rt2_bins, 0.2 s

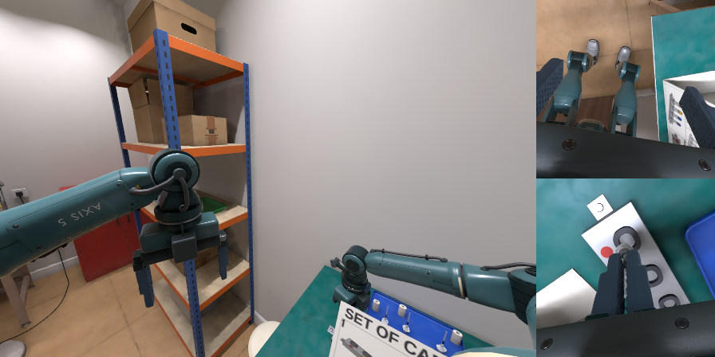R 376 -464 84, 0 0 -100, 4 -100 0, 4. L 415 -43 372, 0 0 -100, 0 -100 0, 110. Base. Camera 112 -44 632, 86 -45 -24, -47 -88 0

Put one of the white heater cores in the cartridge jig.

0 128 127 123 128 128 128 255 128 128 128 128 128 128 0 128 128 128
